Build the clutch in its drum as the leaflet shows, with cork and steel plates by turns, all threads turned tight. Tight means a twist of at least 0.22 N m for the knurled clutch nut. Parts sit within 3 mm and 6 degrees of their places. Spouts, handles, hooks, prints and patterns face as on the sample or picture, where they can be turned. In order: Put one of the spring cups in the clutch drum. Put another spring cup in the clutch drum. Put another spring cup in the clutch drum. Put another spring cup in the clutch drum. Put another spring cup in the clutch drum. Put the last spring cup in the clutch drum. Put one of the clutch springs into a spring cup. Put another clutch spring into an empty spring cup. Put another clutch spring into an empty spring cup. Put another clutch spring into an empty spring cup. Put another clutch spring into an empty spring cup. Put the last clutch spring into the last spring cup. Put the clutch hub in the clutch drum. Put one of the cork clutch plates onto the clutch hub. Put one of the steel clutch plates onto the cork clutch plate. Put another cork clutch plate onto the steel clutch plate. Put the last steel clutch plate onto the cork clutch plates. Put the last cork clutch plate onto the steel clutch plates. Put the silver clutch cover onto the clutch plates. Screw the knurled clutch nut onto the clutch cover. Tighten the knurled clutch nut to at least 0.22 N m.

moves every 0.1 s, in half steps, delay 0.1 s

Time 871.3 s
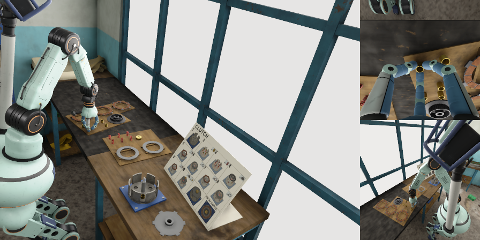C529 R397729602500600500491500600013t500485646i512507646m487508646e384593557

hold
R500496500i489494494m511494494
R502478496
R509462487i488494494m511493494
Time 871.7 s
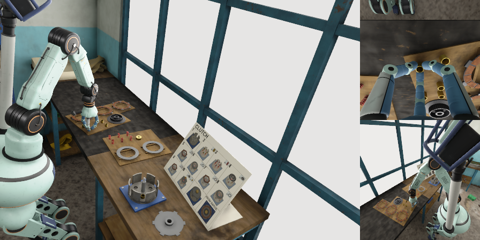C529 R397728602500600500491500600012t500486646i512507646m487508645e384593557

R530460462
R551468434
R562476420t500507497i490494495m509494496
R564484414t500508496i489494494m510493494
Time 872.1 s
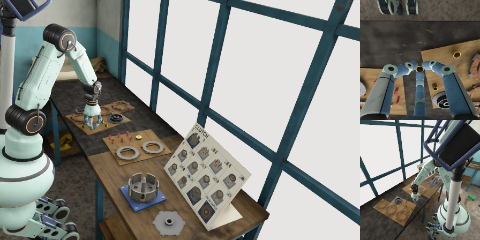C529 R407720589500600500491500600013t500486646i512507646m487508646e383586544

R565488413t500509496i488493494m511493494
R567488414
R568488412
R567488414t500508496i489494494m510494494
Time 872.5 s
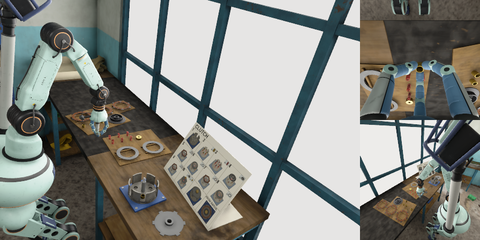C529 R420717572499600501491499600012t500486646i512507646m487507646e384584537

R568488412
R568488412t500507497i491495495m509494496
R568486412
R570486413
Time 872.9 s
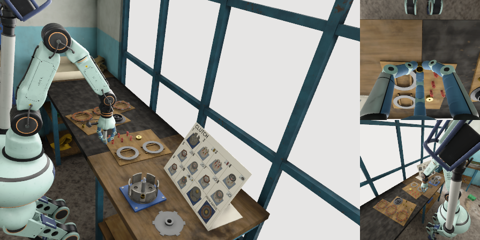C529 R434715553500600501491499600013t500485646i512507646m487507646e386583530

R570488413i491496495m508495495
R568488412t500506497i492496496m507495496
R568488412i493497496m507496496
R570488413
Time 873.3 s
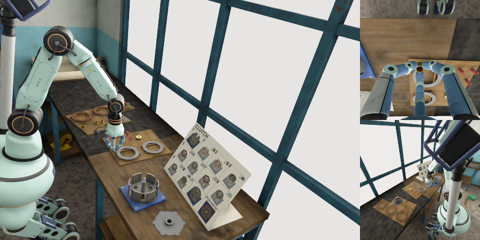C529 R449711534500600501491499600013t500485646i512507646m487507646e391584525

R571488411500500500500i493496496
R569488410t500507497i492495496m508495496
R568490412i490494495m509494495
R567490414t500508497
